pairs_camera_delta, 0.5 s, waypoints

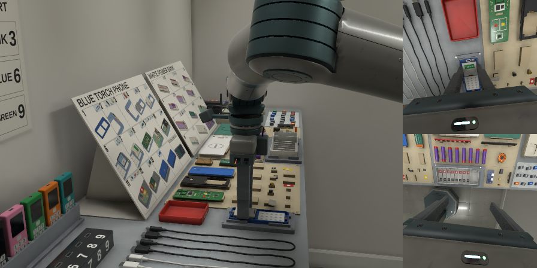R 357 -188 1389, 1 97 25, 31 -25 92, 128. L 92 156 905, 1 97 26, 22 -25 94, 42. Base. Camera 412, -1 -97 -26

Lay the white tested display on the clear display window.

R: position x=+0 y=+0 z=+0 | L: position x=-1 y=+1 z=+0 rotation rx=+0.1 ry=-0.1 rz=+0.3 grip=-28 | base forward=+0 left=+0 turn_left=+0.0
